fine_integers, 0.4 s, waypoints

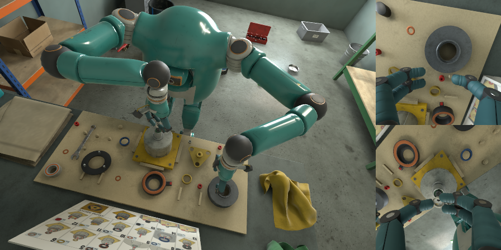R 391 7 189, 0 0 -100, -56 -83 0, 11, tips 0 -17 130, 12 10 130, -12 13 130. L 488 268 93, 0 0 -100, 99 11 0, 45, tips 0 32 130, 12 -30 130, -12 -30 130. Base. Camera 774 139 766, -59 -4 -81, -23 97 12
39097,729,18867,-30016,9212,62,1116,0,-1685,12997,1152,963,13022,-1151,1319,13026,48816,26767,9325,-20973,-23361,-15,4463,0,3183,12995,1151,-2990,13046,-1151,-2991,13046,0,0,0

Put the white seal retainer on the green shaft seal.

39088,744,17927,-30018,9210,64,0,0,-1202,12702,1151,763,13022,-1151,1125,12939,48818,26768,9318,-20971,-23361,-16,4482,0,3193,12989,1152,-3020,13056,-1152,-3021,13055,-24,-13,1
